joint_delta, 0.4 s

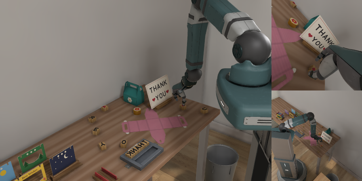R joints 68 64 115 -37 -17, 248 -449 70, -15 -12 -98, 59 -81 1, 26, tips 15 18 124, 16 75 125, 7 44 74. Torso joints 829. Base. Camera 347 900 811, 9 -89 -45, -100 -9 -3

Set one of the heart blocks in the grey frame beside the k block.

R540524435540450499t500500500i500500500m500500499 B500500500
